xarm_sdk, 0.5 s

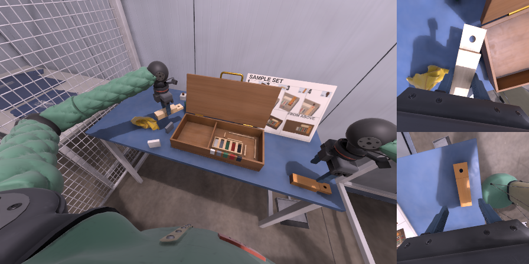R 453 -385 117, 0 0 -100, -100 9 0, 70. L 661 301 133, 0 0 -100, -64 -76 0, 39. Base. Head 12 48. Camera 136 15 590, 66 14 -74, 20 -98 0
right.set_servo_cartesian([453.1, -385.3, 116.6, -180.0, 0.0, -95.2])
right.set_gripper_position(541)
left.set_servo_cartesian([661.5, 300.7, 132.8, -179.7, 0.1, -40.1])
left.set_gripper_position(302)
base.move(0.0, 0.0, 0.0)
head.move(11.6, 47.6)

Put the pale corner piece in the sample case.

right.set_servo_cartesian([443.4, -395.3, 62.7, -180.0, 0.1, -99.5])
left.set_servo_cartesian([623.0, 186.2, 131.3, -180.0, 0.1, -59.4])
left.set_gripper_position(226)
